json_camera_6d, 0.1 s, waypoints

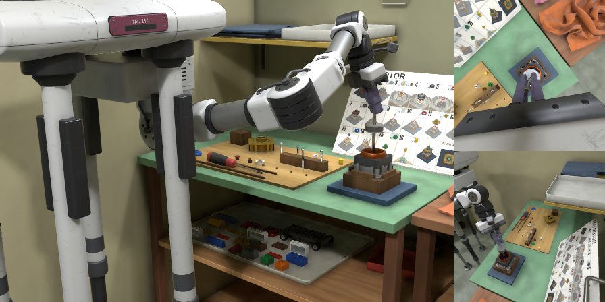R 381 -111 1488, 36 86 37, 37 24 -90, 8. Base. Camera 1309, -2 -96 -27
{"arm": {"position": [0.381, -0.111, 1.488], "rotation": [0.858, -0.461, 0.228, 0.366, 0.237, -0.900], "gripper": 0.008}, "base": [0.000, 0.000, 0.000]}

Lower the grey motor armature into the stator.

{"arm": {"position": [0.381, -0.109, 1.489], "rotation": [0.854, -0.465, 0.235, 0.374, 0.233, -0.898], "gripper": 0.000}, "base": [0.000, 0.001, 0.001]}
